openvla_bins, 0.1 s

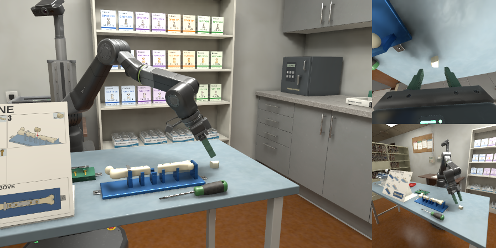R 86 95 1026, 49 84 24, -10 -21 97, 54. Base. Camera 1227, 1 -98 -21

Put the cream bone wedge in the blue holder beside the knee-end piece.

129 130 129 128 128 128 124 128 128 128
